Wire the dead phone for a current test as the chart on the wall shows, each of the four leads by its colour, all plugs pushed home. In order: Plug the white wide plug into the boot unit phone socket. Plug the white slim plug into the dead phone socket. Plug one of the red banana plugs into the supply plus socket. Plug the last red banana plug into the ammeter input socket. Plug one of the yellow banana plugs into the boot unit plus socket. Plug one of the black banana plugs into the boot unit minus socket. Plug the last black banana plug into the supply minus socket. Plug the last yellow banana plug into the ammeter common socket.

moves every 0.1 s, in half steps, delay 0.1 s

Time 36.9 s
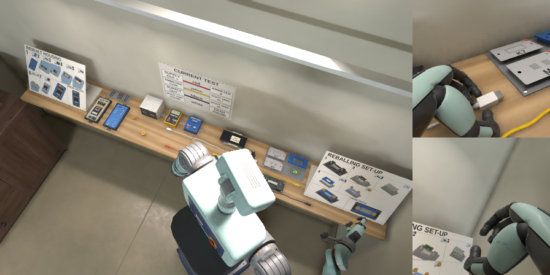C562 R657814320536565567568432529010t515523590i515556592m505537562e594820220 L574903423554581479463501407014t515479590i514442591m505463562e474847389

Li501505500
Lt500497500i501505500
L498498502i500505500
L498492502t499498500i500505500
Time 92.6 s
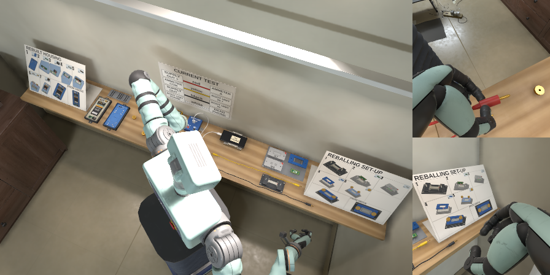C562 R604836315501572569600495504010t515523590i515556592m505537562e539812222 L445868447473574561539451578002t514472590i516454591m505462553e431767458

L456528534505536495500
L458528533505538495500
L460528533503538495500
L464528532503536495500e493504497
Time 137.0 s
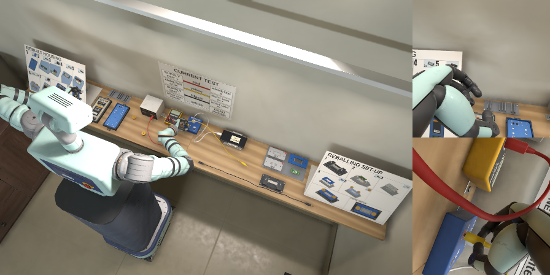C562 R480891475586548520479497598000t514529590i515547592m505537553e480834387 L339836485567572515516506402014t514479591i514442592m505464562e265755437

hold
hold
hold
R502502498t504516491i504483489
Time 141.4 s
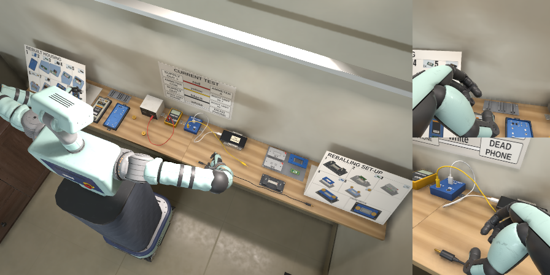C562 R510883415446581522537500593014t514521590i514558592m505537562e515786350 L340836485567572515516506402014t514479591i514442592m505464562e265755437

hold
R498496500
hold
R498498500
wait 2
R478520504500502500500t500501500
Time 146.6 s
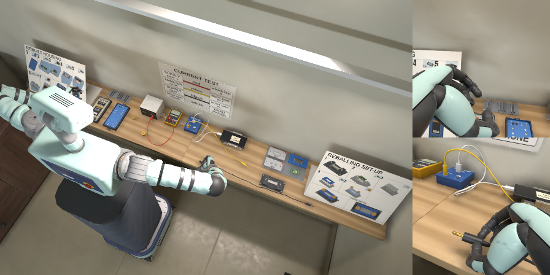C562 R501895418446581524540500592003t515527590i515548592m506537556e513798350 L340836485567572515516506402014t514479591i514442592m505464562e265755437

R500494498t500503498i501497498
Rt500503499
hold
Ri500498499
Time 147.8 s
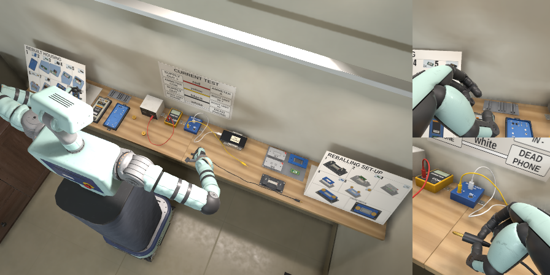C562 R489880423454587519539500592002t515528590i515547591m506538553e507802332 L340836485567572515516506402014t514479591i514442592m505464562e265755437

R425456534495500487500t501505498i501495498
R420460537495500487500t501506497
R416464538495500487500t501507497i501493497
R416466536495498487500t501508497i502492496
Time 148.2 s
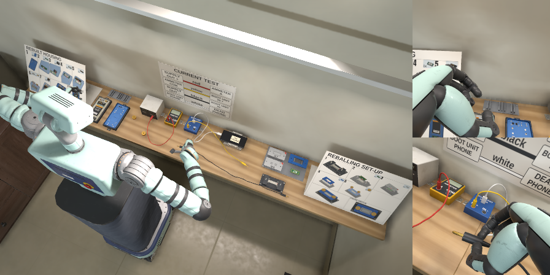C562 R473871430463591516539500592002t515528590i515547592m506538553e499817331 L340836485567572515516506402014t514479591i514442592m505464562e265755437

R416468536495498487500t501509496i502491495
R414472538493500487500
R414474540493500485500
R417476542492498483500t501510495
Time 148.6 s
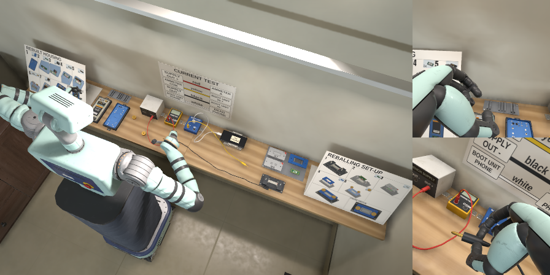C562 R454865438472595512539500592002t515528590i517546592m506538553e490832345 L340836485567572515516506402014t514479591i514442592m505464562e265755437

R423480545492498479500
R434482546491498475500
R462490534491488475500
R492500518494476479500
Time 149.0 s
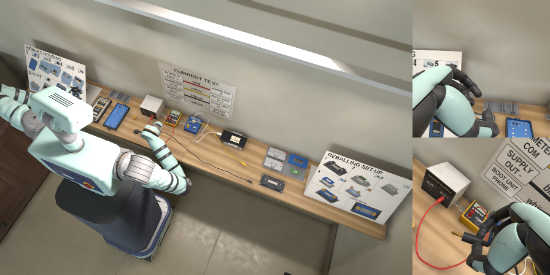C562 R437861448487599506538499593002t515528590i517546592m506538553e475843367 L340836485567572515516506402014t514479591i514442592m505464562e265755437

R512504508496470482500t502509496i500493496
R522506506498468482500t501506497i499495497
R524506507498468482500t501504498i499496498
R524506509500468482500
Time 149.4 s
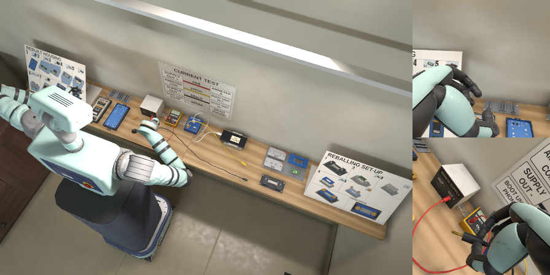C562 R438862452505600501514498599002t515528590i516547592m506538553e482838374 L340836485567572515516506402014t514479591i514442592m505464562e265755437

R527504513502468481500i501496498
R531504512502468481500
R535504511502468481500
R537504511505468483500
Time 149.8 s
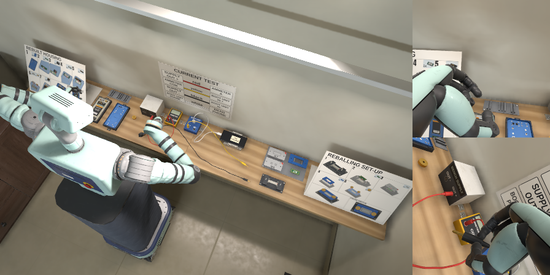C562 R445864455519598505489497599002t515527590i516547592m506538553e491830375 L339836485567572515516506402014t514479591i514442592m505464562e265755437

R541504510507468482500
R543504511507470482500t500505498
R543504511507470484500
R543506511509468484500
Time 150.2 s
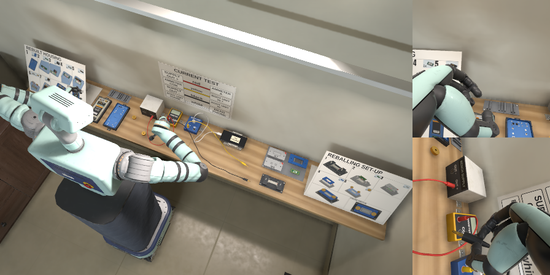C562 R453865458529595514467496594002t515527590i516547592m506538553e497824375 L340836485567572515516506402014t514479591i514442592m505464562e265755437

R544506513511468483500t501505498
R546508513511468485500
R545510511512468487500t501506497i501495497e527460490
R545510511514470487500t501507497i501494497e523462493
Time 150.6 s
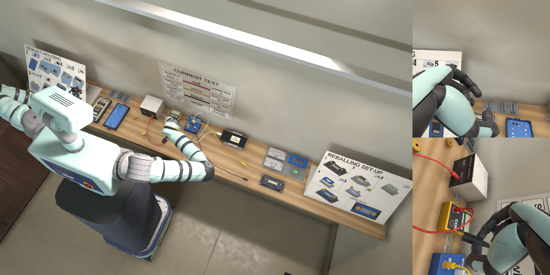C562 R465867462536588531442495581002t515527590i516547592m506538553e505813372 L340836485567572515516506402014t514479591i514442592m505464562e265755437

R545510511516470487500t501508497i501493496
R543512511516468489500t500506498i500495497
R539514510516468489500t500504498i500496498
R539514510516468490500
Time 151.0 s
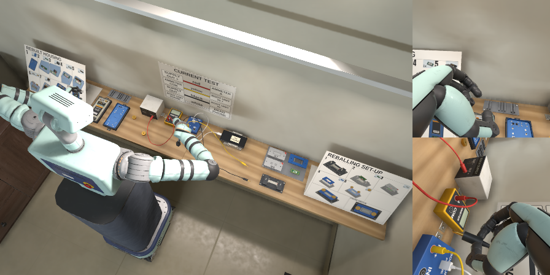C562 R473870466535581547426493567002t515528590i516547592m506538553e508808371 L340836485567572515516506402014t514479591i514442592m505464562e265755437

R537518509516468490500
R533520510517470492500
R531520510517470494500
R526522509519468494500
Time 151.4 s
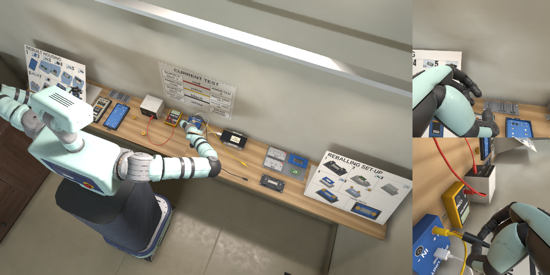C562 R481874469527571565411492546003t515527590i515547592m506538553e510804373 L340836485567572515516506402014t514479591i514442592m505464562e265755437

R522526510520468496500
R518528508518470496500
R511526506514476497500
R507524505510486500500
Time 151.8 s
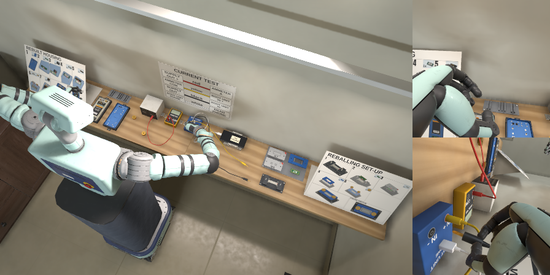C562 R486880472512560579403491522003t515527590i515547592m506538553e507807379 L340836485567572515516506402014t514479591i514442592m505464562e265755437

R502516502506494501500
R500504498502498500500
hold
hold
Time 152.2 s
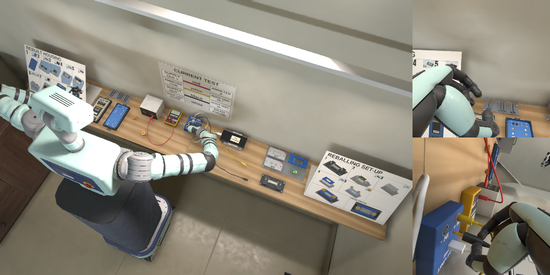C562 R487884473506556583401491514002t515527590i515547592m506538553e504811381 L340836485567572515516506402014t514479591i514442592m505464562e265755437

hold
hold
hold
hold
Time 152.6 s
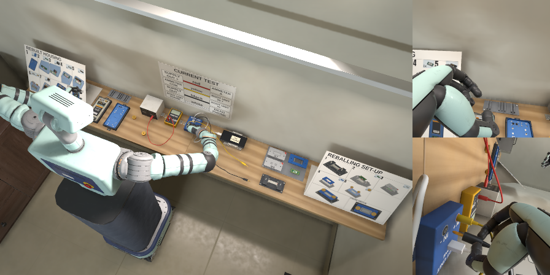C562 R487884473507556583401491514002t515527590i515547592m506538553e504811381 L340836485567572515516506402014t514479591i514442592m505464562e265755437

hold
R500504498505500497500
R500512498511500494500
R499512496
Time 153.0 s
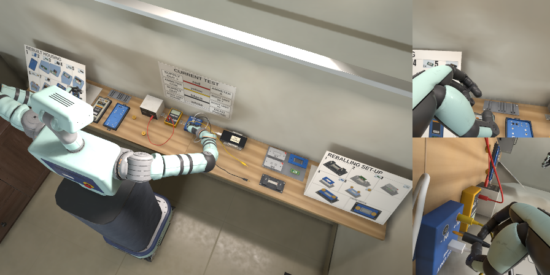C562 R487885473507554584401492514002t515527590i515547592m506538553e504812381 L340836485567572515516506402014t514479591i514442592m505464562e265755437

R500508498
R500506498
R500506498
hold
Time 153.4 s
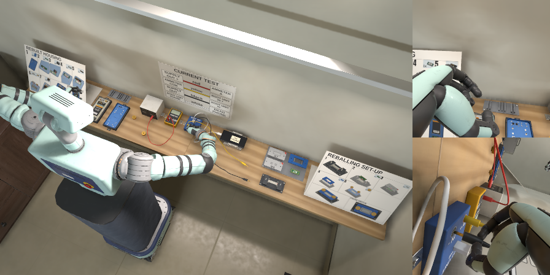C562 R487887473508552585401493514002t515527590i515547592m506538553e502815381 L340836485567572515516506402014t514479591i514442592m505464562e265755437

Rt501505498
Rt501506498i501495497
Rt501507498i501494497
Rt502510496i502491495
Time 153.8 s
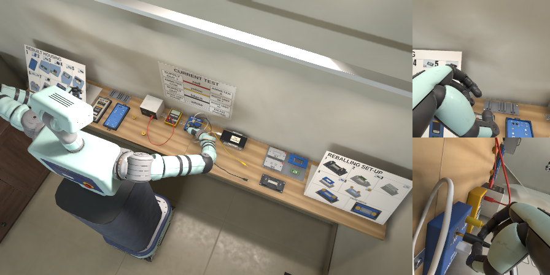C562 R487888473508552585401493514002t515527590i515547592m506538553e502815381 L340836485567572515516506402014t514479591i514442592m505464562e265755437

Rt502516492i503486491m500500501
R501498496t503522487i504481485
R503500495
Rt504522486i504480484
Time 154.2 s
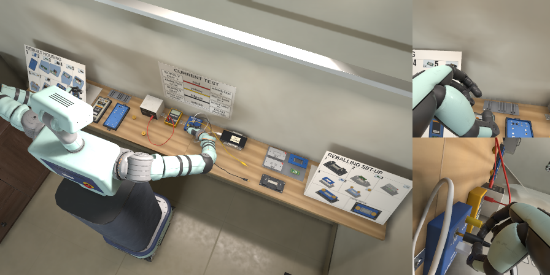C562 R487888473508552585401493514001t514528590i516547591m506538554e502815381 L340836485567572515516506402014t514479591i514442592m505464562e265755437

R502504498m500500499
R502510498
R502514498
R502512498
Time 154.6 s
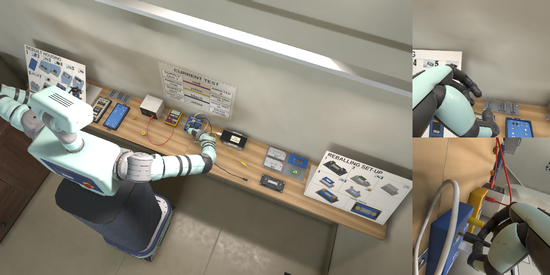C562 R488889473508551585401493514001t514529590i516547591m506538553e500816382 L340836485567572515516506402014t514479591i514442592m505464562e265755437

R503514495
R504516497
R504518497500500498500
R502514498
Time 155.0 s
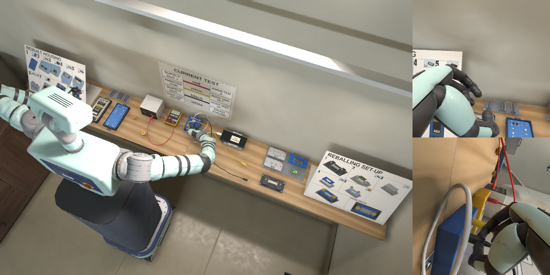C562 R488891473508551585401493514001t513529590i515547592m506538553e499818383 L339836485567572515516506402014t514479591i514442592m505464562e265755437

R502514498
hold
hold
R504512497
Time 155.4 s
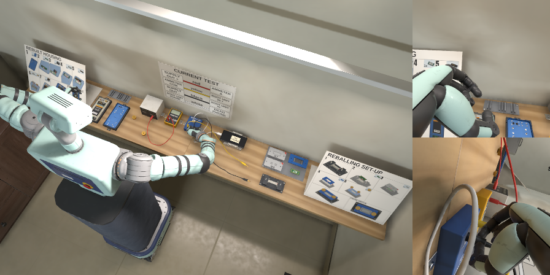C562 R488892473508551585401493514000t512529590i515547592m506538553e499818383 L339836485567572515516506402014t514479591i514442592m505464562e265755437

hold
R504510497t504516491i503483489 L508500498t500498500i500503500
R502502498t501506497i501494497 L535512491t500496499i500504499m500500499
R500496500500500500500t500499500i500501500 L566526482t500498500i500502500m500499500e539528578
R500494500t500499500 L581532477498498502500t501496498i501504498m500500499
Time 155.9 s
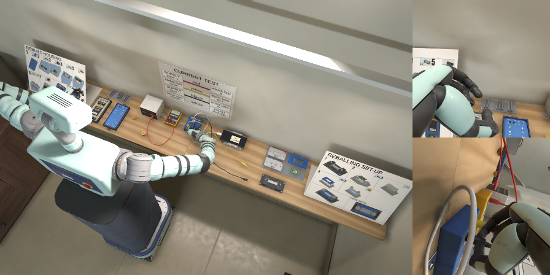C562 R487891473508552585401493514002t512528590i515548592m506538553e499818382 L346839483567572515516506402010t514477590i514444591m505464562e270758447

Rt500498500i500502500 L585536474497498505500t500501500i500500501m500500501
Rt500498500i500502500 L584536472497498507500
R499494496t500494500i499507499m500500501 L582538471497496505500t500502501i500498501
R497488486t501491501i499510499m500499505 L580538471497496505500i500499500
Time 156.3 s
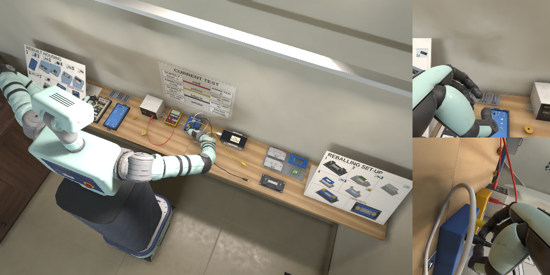C562 R488891473508551585401493514005t512526590i515550592m506538553e500817382 L363847478564575515518504402010t514477590i515445592m505464563e283767463

R497484478500502500500t502494501i499508500m500498506 L582536471497498505500
R496482472490512502500t502498500m500499506 L582536471497498505500e609556543
R498478470482522504500i500500501m500500505 L582536471497498507500e611550532
R498476470479526506500i500499500 L582536473497498507500e606550519
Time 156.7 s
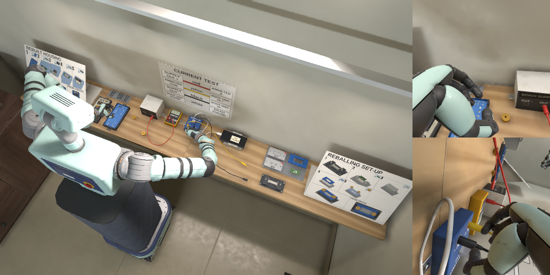C562 R487888468514556582402493521015t514520591i514559592m506536559e503815377 L381856473561578514520502402011t514477591i515444592m505464563e307781476

R496478470477528509500m500500503 L582536473497498505500e599550506
R497476474479530508500 L580536473497498505500e593548497
R497474476479528508500 L572532475496498503500e582540491
R497476476480528510500 L543520483e547526492
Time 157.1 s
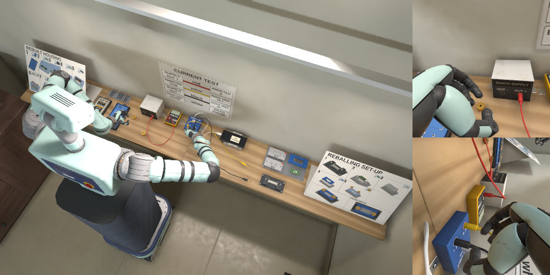C562 R488884461528571564411493546014t514521590i514558592m506536562e509808367 L402866466557581513522500402011t514477591i515444592m505464563e334795477

R497474476480528512500 L511504494498500500500e514506497
R495472477482528512500 Le500498500
R497472478482528514500
R500474480483528516500
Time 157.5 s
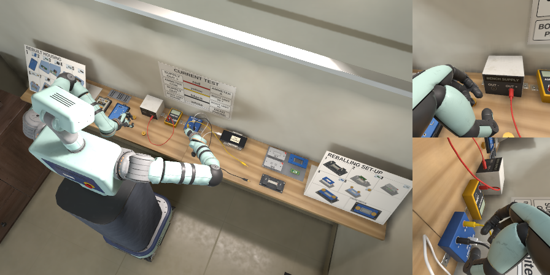C562 R488879455532583546425493565014t514521590i514558592m506536562e511804362 L404867466557581512522500402011t514477591i515444592m505464563e336795477

R500474480483528516500
R500474480485528515500
R500472482485528517500
R500472482486530519500
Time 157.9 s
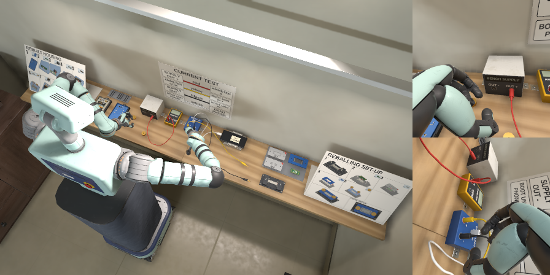C562 R488874451530590530439493579014t514521590i514558592m506536562e512801360 L404867466557581512522500402011t514477591i515444592m505464563e336795477

R500472482488530519500
R501472484490528520500
R501472484490528520500
R500472482492528520500
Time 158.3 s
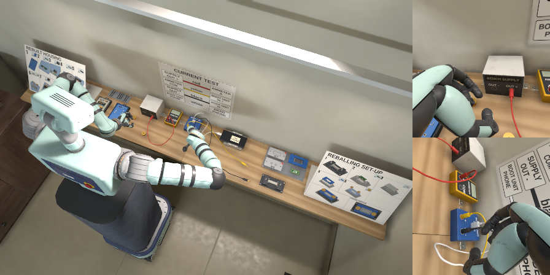C562 R489869447520597516460493591014t514521590i514558592m506536562e513797357 L404867466557581512522500402011t514477591i515444592m505464563e336795477

R503472483494528522500
R503472483494528522500
R501472484494528522500
R501470484497530523500
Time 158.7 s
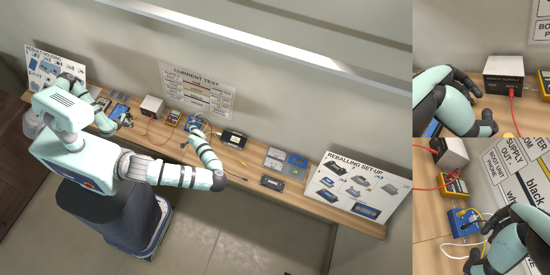C562 R489863443506600507482494598014t514521590i514558592m506536562e514793353 L404867466557581512522500402011t514477591i515444592m505464563e336795477

R501470484499528523500
R503472483499528523500
R501472484501528522500
R501472484503528522500
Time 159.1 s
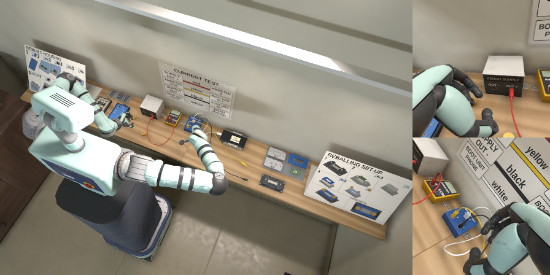C562 R490857439490599507506494600014t514521590i514558592m506536562e515789348 L404867466557581512522500402011t514477591i515444592m505464563e336795477

R501472484503528524500
R501472484505530523500
R501474484506530521500e497480474
R501474484508528521500
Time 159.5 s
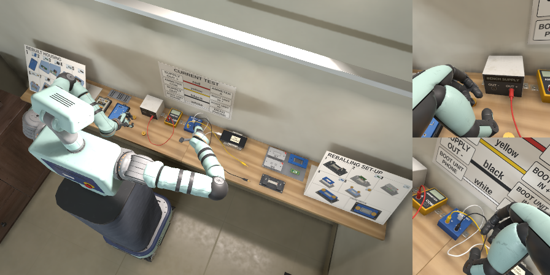C562 R490851436474596514530494595014t514521590i514558592m506536562e514785342 L404867466557581512522500402011t514477591i515444592m505464563e336795477

R499472484508528521500
R501472484510528520500
R501474484512528520500
R499476484512528520500
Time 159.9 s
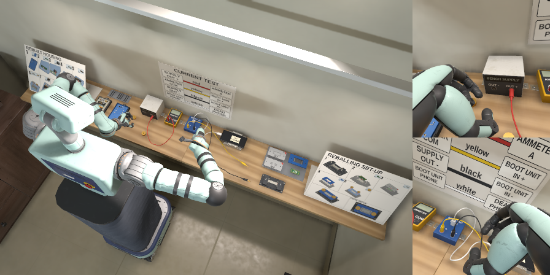C562 R490846433464589527551494586014t514521590i514558592m506536562e513781336 L404867466557581512522500402011t514477591i515444592m505464563e336795477

R499476484512530518500
R498476482514530518500
R498476482516528517500
R497472478517528515500
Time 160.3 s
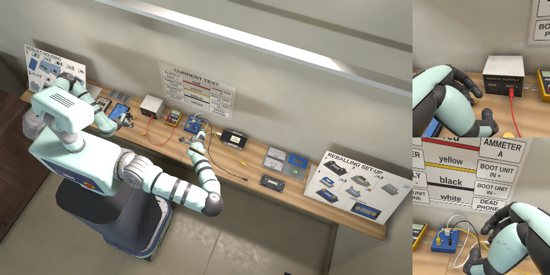C562 R490840430459580544569495572014t514521590i514558592m506536563e509783326 L404867466557581512522500402011t514477591i515444592m505464563e336795477

R499470476515524511500
R499480484509514506500 L498496498
hold
hold
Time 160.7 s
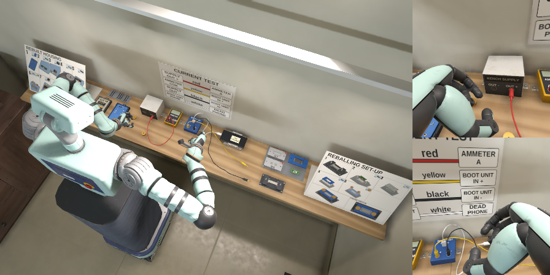C562 R491836426461572557579495561014t514521590i514558592m506536563e503790317 L404867465557581512522500402011t514477591i515444592m505464563e336795477

hold
R498496500
hold
L494498499
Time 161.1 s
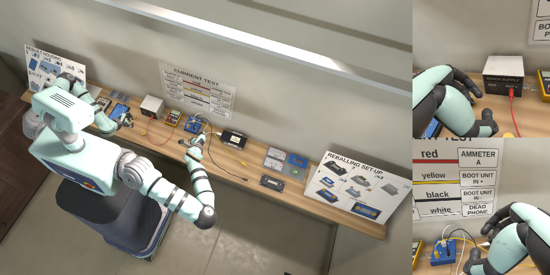C562 R491836427461572557579495561014t514521590i514558592m506536563e503790316 L404867466557581512522500402011t514477591i515444592m505464563e336795477

L492498500
hold
hold
hold
B501496496
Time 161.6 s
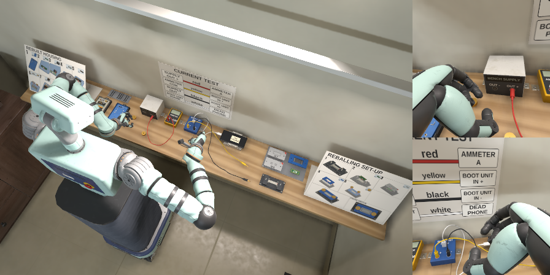C562 R491836426461572557579495561014t514521590i514558592m506536563e503790316 L403867466557581512522500402011t514477591i515444592m505464563e335795477

B502485486
B503471475
L511496496 B505459465
B506451457
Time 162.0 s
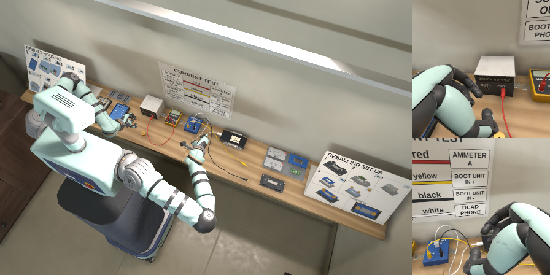C562 R497835421464573558582494557014t514521590i514558592m506536563e507790310 L411867464558581510518499402011t514477591i515444592m505464563e346795477

B506445451
B506442449
B506443451
B505448455
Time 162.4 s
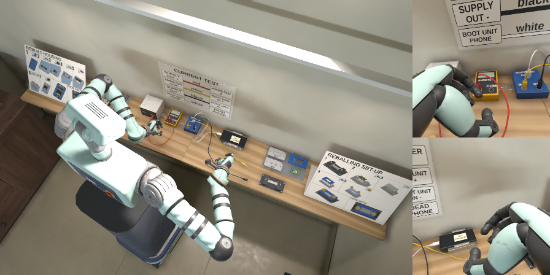C562 R532836392473572564590495543014t514521590i514558592m506536563e521790279 L454867449558581500501500400011t514477591i515444592m505464563e394795473

B504456462
B504468471
B503481482
B501491492
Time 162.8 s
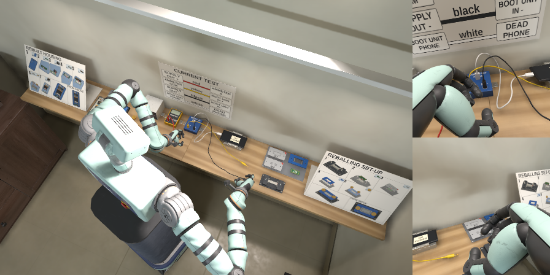C562 R549836372480572566594495534014t514521590i514558592m506536563e526790264 L477867436558581495491500400011t514477591i515444592m505464563e414795468

B504490492
B510480481
B516469469
B520459460
